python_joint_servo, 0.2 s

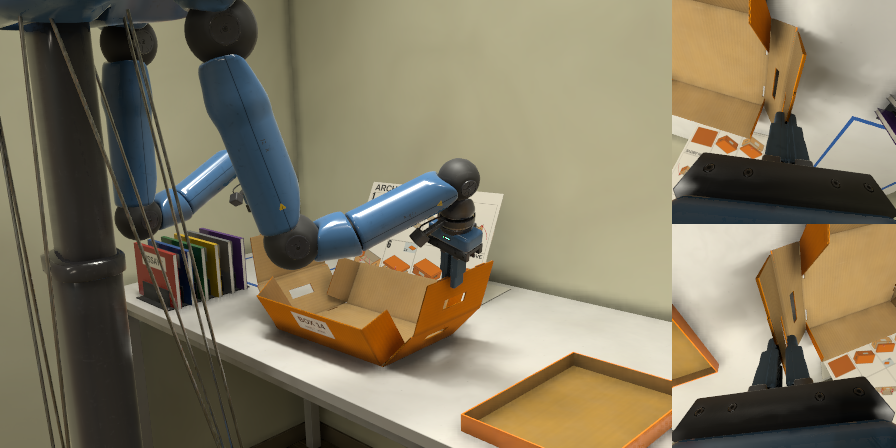R joints 20 9 102 21 -105 -21, 503 -285 189, 20 30 -93, -16 95 27, 12. L joints 11 -9 126 11 -102 3, 414 241 202, 27 -13 -95, -16 97 -18, 2. Torso joints 787. Base. Camera -442 -1287 617, 55 81 -22, 82 -57 -5
right.servo_j([0.343, 0.154, 1.788, 0.365, -1.832, -0.361])
right.gripper.move(0.012)
left.servo_j([0.200, -0.163, 2.195, 0.190, -1.784, 0.050])
left.gripper.move(0.002)
torso.move(0.787)
base.move(0.000, 0.000, 0.000)

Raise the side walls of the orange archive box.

right.servo_j([0.339, 0.150, 1.794, 0.354, -1.826, -0.360])
right.gripper.move(0.044)
left.servo_j([0.197, -0.164, 2.197, 0.184, -1.783, 0.051])
left.gripper.move(0.039)
